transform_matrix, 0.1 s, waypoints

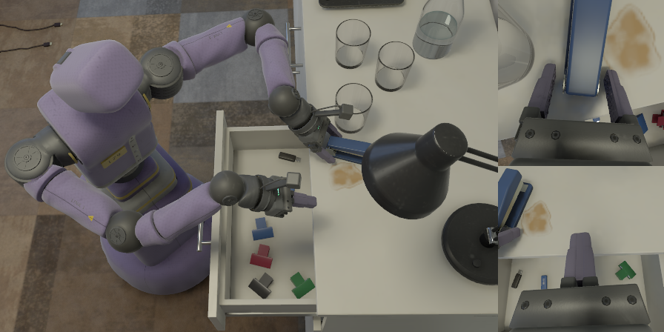R 503 200 255, 54 67 -52, 78 -63 0, 0. L 420 357 171, 54 32 -78, 51 -86 0, 52. Camera 769 -104 1218, -38 25 -89, 66 75 -7
right matrix: 0.321 0.780 0.537 0.503 0.406 -0.626 0.666 0.200 0.856 0.004 -0.517 0.255; gripper: 0.000
left matrix: 0.674 0.507 0.538 0.420 0.394 -0.862 0.319 0.357 0.626 -0.003 -0.780 0.171; gripper: 0.052

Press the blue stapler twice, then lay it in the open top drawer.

right matrix: 0.317 0.785 0.532 0.503 0.408 -0.619 0.670 0.200 0.856 0.004 -0.517 0.255
left matrix: 0.671 0.507 0.541 0.420 0.391 -0.862 0.323 0.357 0.630 -0.005 -0.776 0.172
